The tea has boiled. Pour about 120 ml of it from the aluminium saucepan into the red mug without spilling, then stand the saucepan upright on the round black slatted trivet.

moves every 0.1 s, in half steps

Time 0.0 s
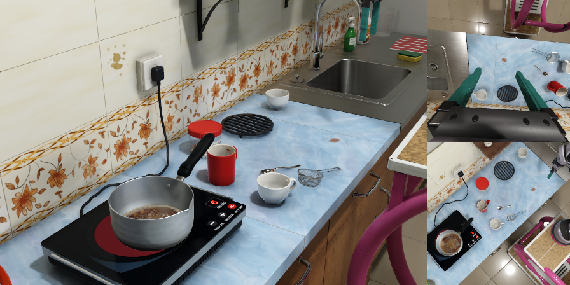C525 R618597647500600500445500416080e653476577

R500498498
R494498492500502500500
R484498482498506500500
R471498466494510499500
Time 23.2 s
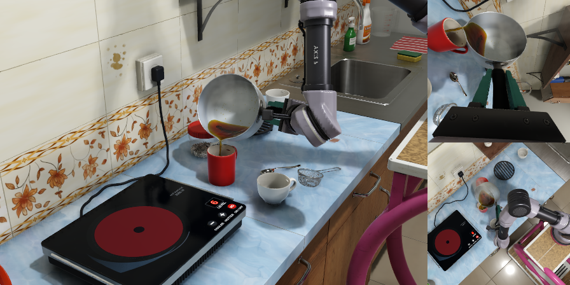C525 R539628577467526591522409534030e570523560

R501496496508500502500e497502485
R501494496508500502500e499502485
R501494496508500502500e500502484
R499494498508500502500e500502484
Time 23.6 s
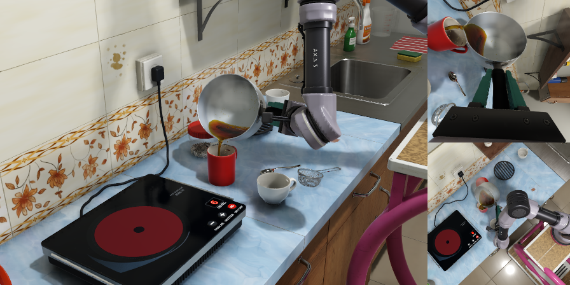C525 R539628577467524591520407532030e570524559

R499496496e498502483
R501496496508500502500e499502485
R503496497508500502500e497504485
R500496498508500502500e499504485
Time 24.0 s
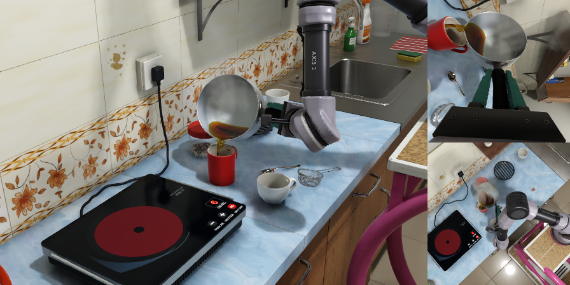C525 R538628576468522592519406530030e569525557

R500496498508500502500e500502484
R501496496e500502484
R501496496508500502500e500502484
R501494496e499502485
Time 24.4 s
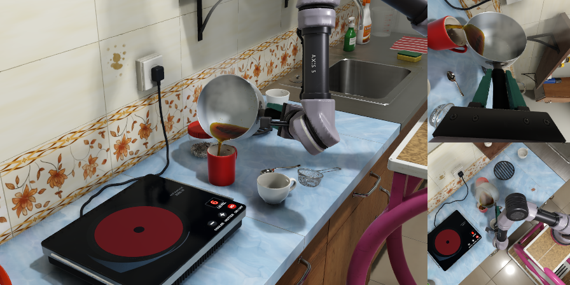C525 R538628576468521592518406527030e569526556

R501494496508500502500e499502485
R501496496508500502500e499502485
R500496498508500502500e498504483
R499496498508500502500e499502485
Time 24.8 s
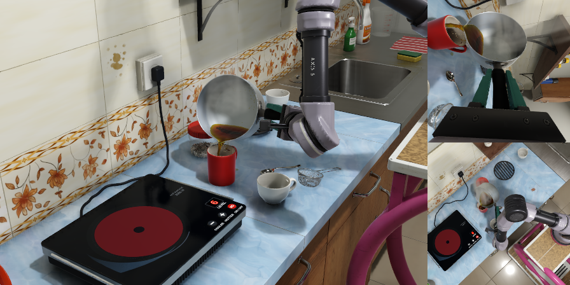C525 R538628576468519593517405525030e568527554

Re499502485
R501496496508500502500
hold
R501496496506500501500
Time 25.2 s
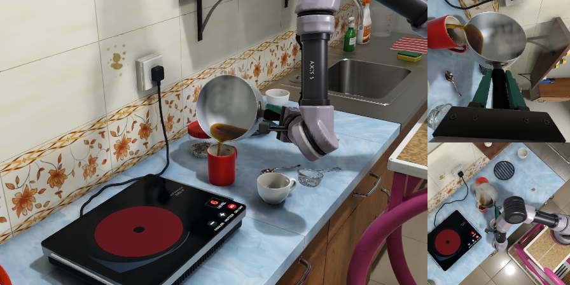C525 R538628575468517593517404523030e567528552

R500496498506500501500
R501496496508500500500
R501494496
R501494496506500501500
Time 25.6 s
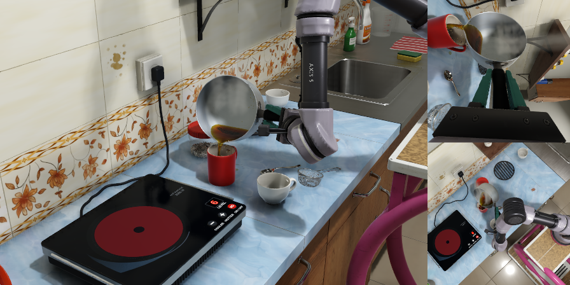C525 R537628574468515594515403521030e567529551

R500494498506500501500
R500496498
R502496500503500505500
R503494503499500506500
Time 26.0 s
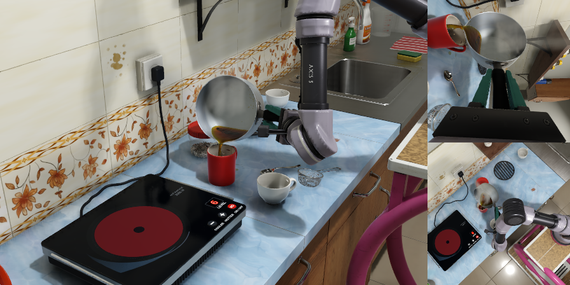C525 R537628574468514594515403520030e567529550

R506492510492500508500
R509492515485500511500
R512490519480502514500
R512490519478502515500
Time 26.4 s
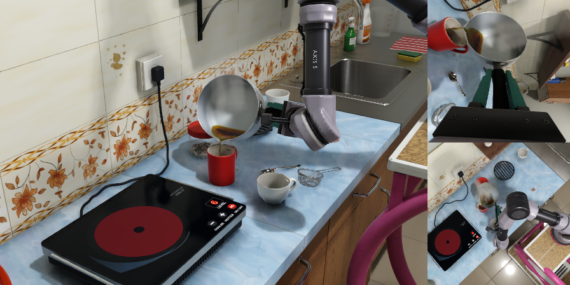C525 R539628577467526591521408533030e570524557

R515488524475502517500e527460568
R516484527475500519500e533458574
R518476537475500519500e545450577
R521472542477502517500e555446571
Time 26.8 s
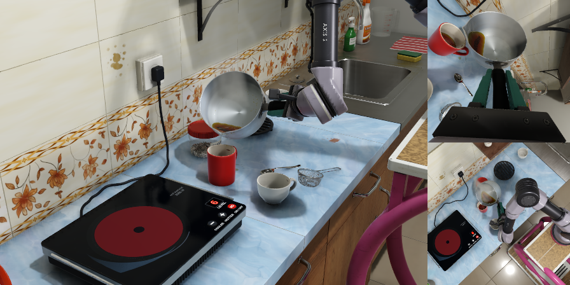C525 R542625583463541584529420552030e577516573

R524476545480502516500e556452567
R521484540482502514500e550462555
R515494530487502511500e537476542
R511498521489502510500e525484531
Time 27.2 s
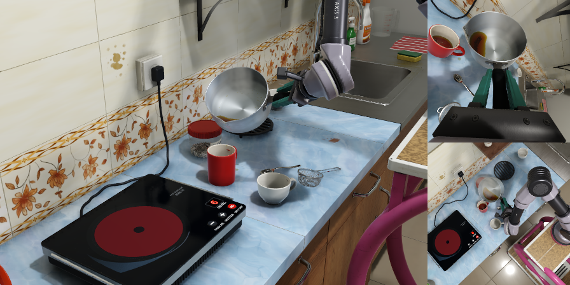C525 R545623591461550577535430563030e587508586

R507500512494502509500e516492518
R505498505496502507500e510494511
R502498500e504496501
Re502498499
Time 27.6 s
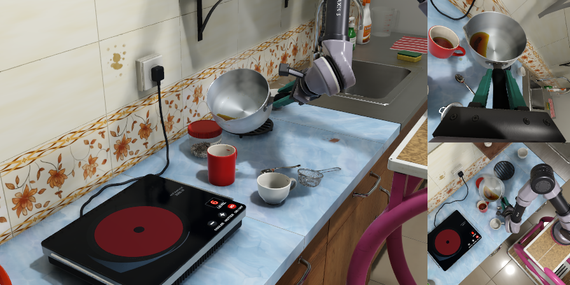C525 R546624592460553575537434566030e590507590

hold
hold
hold
hold
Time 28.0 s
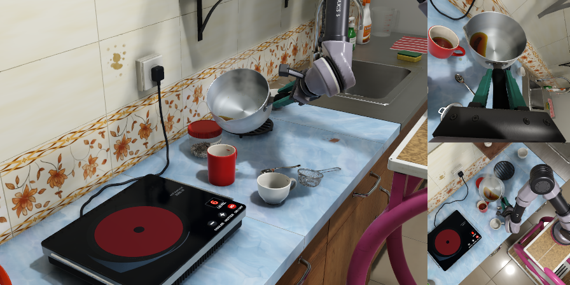C525 R546624592460552575537434565030e589507590

hold
hold
hold
hold
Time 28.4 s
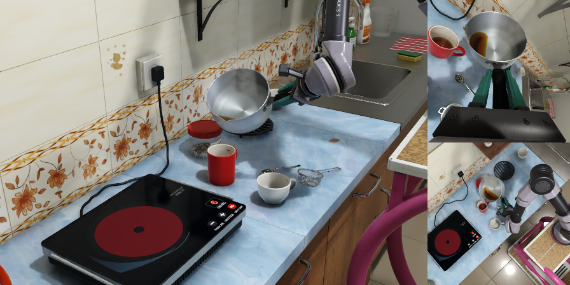C525 R546624592460552575537434565030e589507590

hold
hold
hold
hold
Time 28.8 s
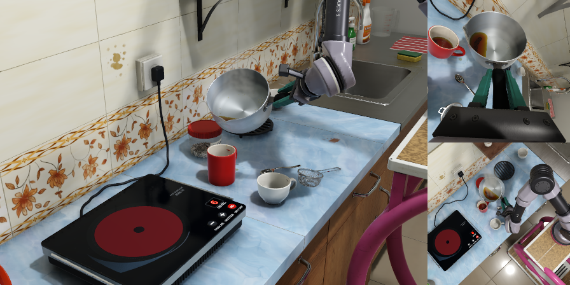C525 R546624592460552575537434565030e589507590

hold
R502494499501500504500
hold
hold
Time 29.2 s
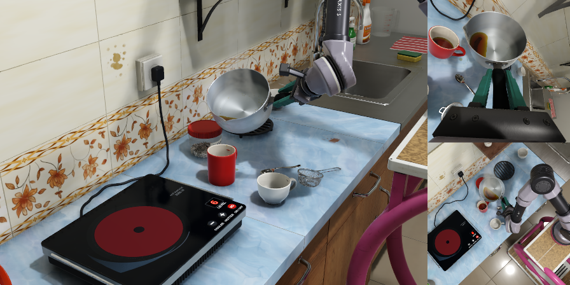C525 R546624592460553575537435566030e590507590

hold
hold
hold
hold
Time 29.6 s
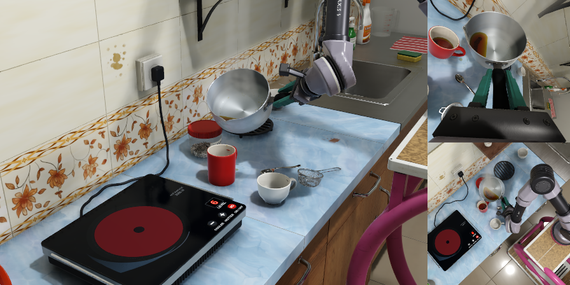C525 R546624592460552575537434566030e590507590

hold
hold
hold
hold
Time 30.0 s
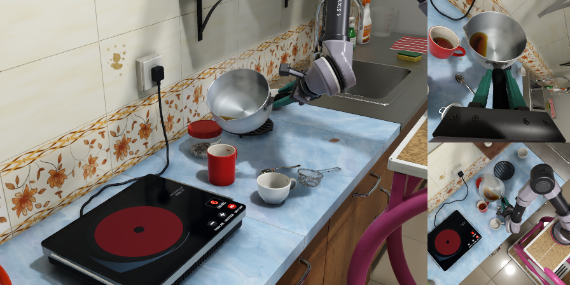C525 R546624592460552575537434566030e590507590

hold
hold
hold
hold
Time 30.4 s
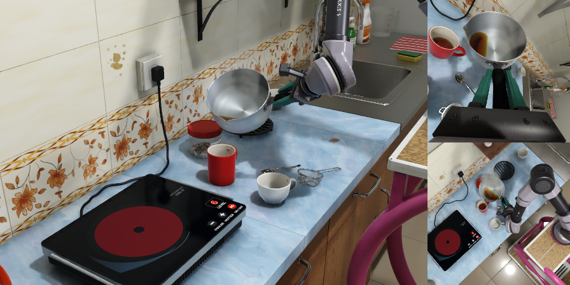C525 R546624592460552575537434566030e590507590

hold
R500492502
R498490508
R493484519497500505500
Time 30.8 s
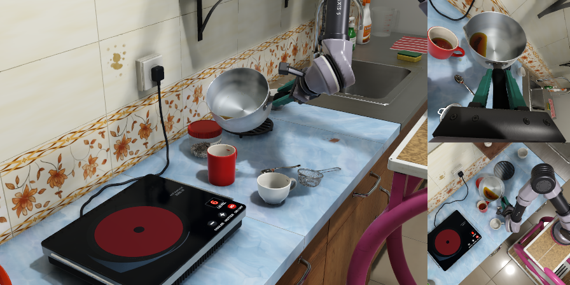C525 R546624593460553575537435566030e590507590

R490482531492500508500
R491484547485502513500
R491490555477502517500
R496494565473504518500e579486583
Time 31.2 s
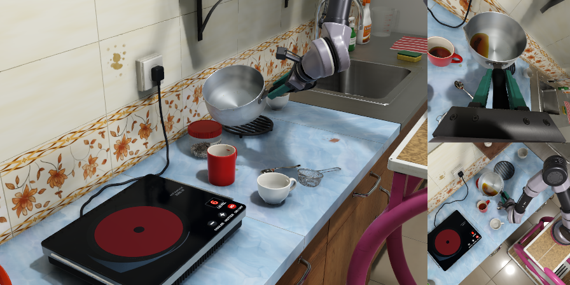C525 R543622603455561566541449575030e601502601

R502498568471504520500
R507504572472506520500
R511508575472506520500e585506581
R516514580473506518500e592518588
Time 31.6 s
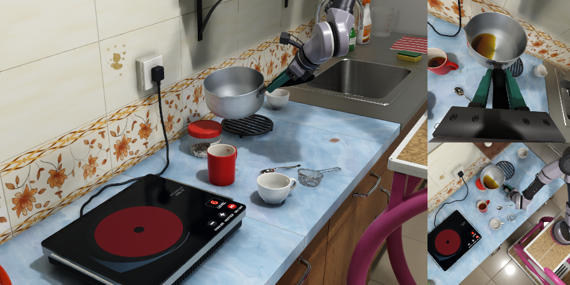C525 R544624617449568552548472583030e619502619

R522518588473506518500e598526590
R526522595480508514500e590534580
R531528600489508510500e577540572
R534538599497508505500e562550569
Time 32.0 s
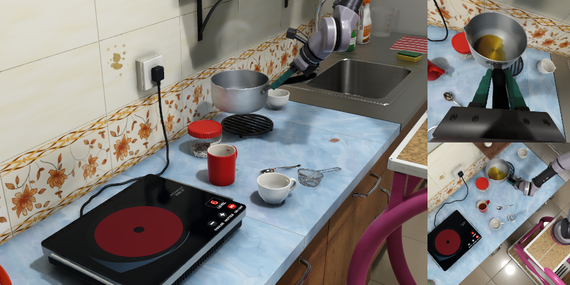C525 R550630637446571545552487584030e637508635

R537548593e550558566
R530558579501506502500e536566564
R526564562e526572562
R517560541e516570551
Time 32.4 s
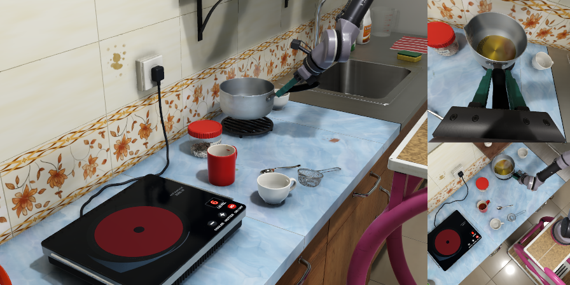C525 R555643653447571546555487583030e645521648

R512550528e512560542
R504536515e507548531
R504528507e505538524
R501518502e504530517
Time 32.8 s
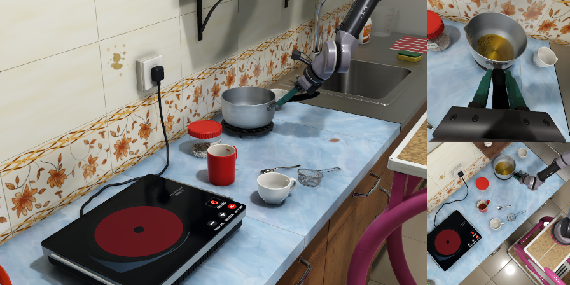C525 R557652656447571546555487583030e646531654

R500512500e503524513
R500508500e503520511
R500506498e504518509
R502502499e506514508
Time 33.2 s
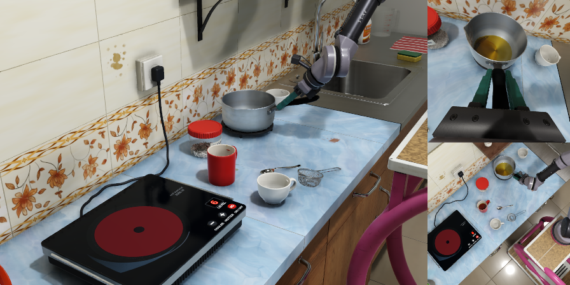C525 R557655657447571546555487583030e645534656

R500498498e507510506
Re505506503
R500496498
hold
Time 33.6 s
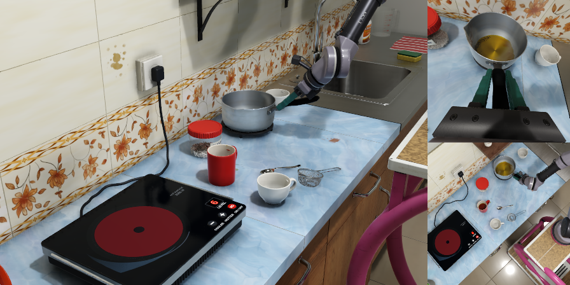C525 R557655657447571546555487583030e646535656

hold
hold
hold
R500498498500500500530
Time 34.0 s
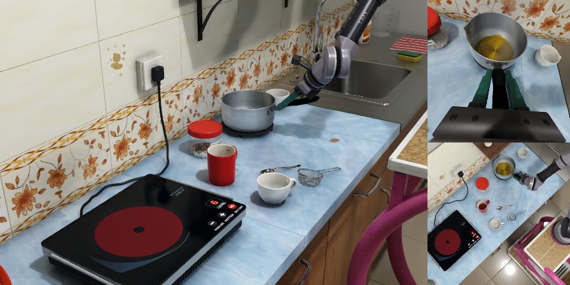C525 R557655657447571546555488583030e646535657

hold
hold
hold
hold
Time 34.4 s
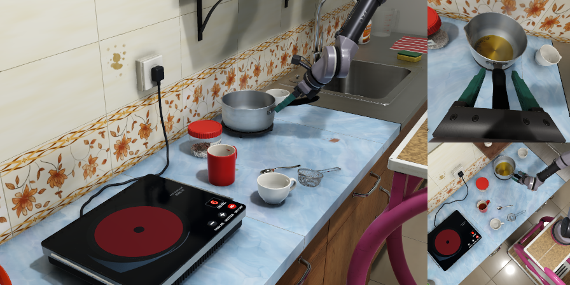C525 R557655657447571546555488583060e646535656

hold
R500494498500500500520
R501484496
R503470495
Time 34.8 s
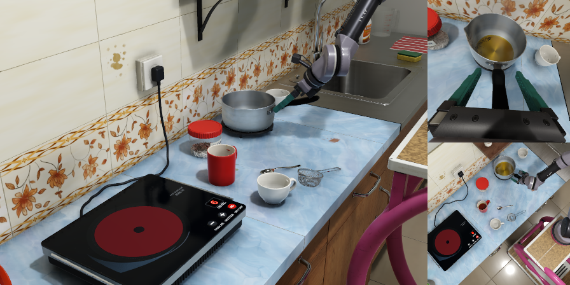C525 R557653657447571546555488583080e646534656

R506452491
R509438490e518440467
R511424488e523428456
R514418487e525418446
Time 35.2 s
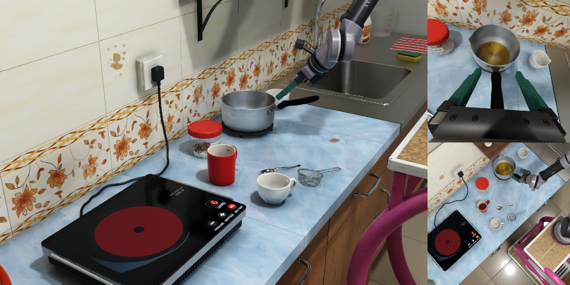C525 R559641655447571546555488583080e649522649

R514414487e524414436
R514418487e525418432
R512428486e522428435
R509440488e516442442
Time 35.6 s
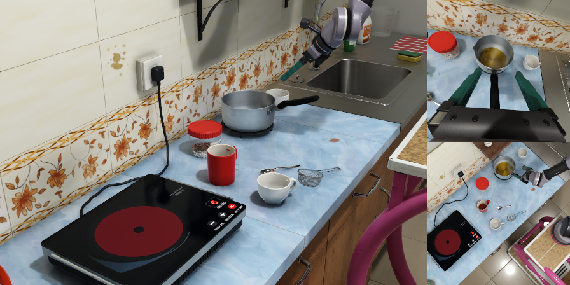C525 R561625653447571546555488583080e655506636

R506456491e511458455
R505470495e507474471
hold
hold
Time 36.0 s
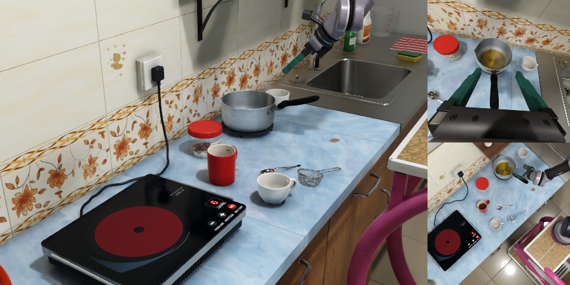C525 R562620652447571546555488583080e656499629

R500498498
hold
hold
hold
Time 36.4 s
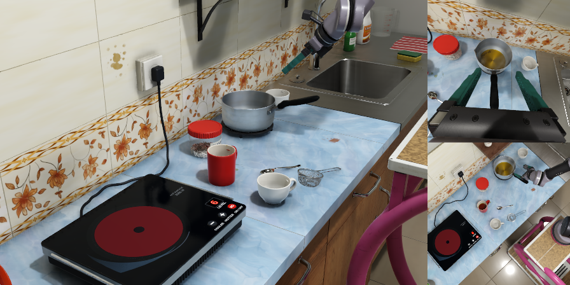C525 R562620652447571546555488583080e657499629

hold
hold
hold
hold
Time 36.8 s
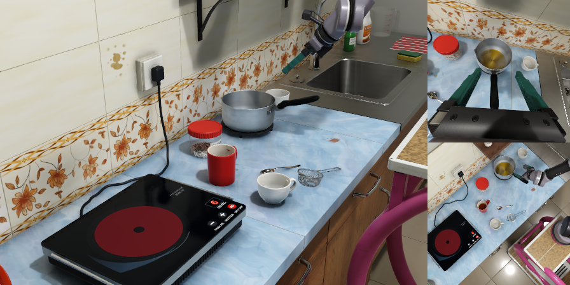C525 R562620652447571546555488583080e657499629

hold
hold
hold
hold
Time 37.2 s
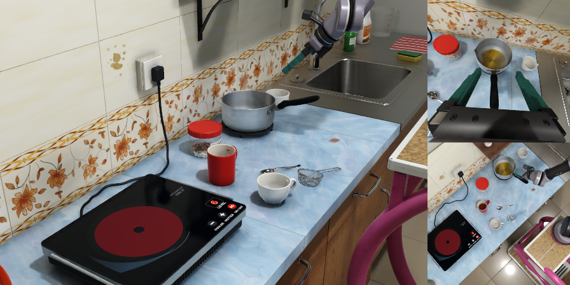C525 R562620652447571546555488583080e657499629

hold
hold
hold
hold
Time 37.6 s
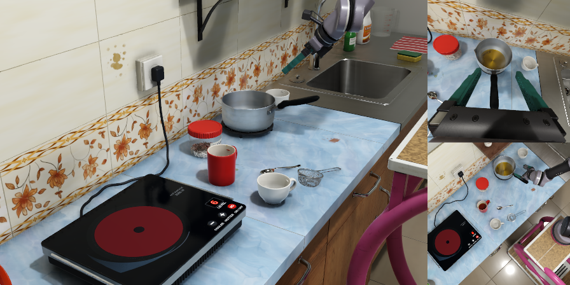C525 R562620652447571546555488583080e657499629

done
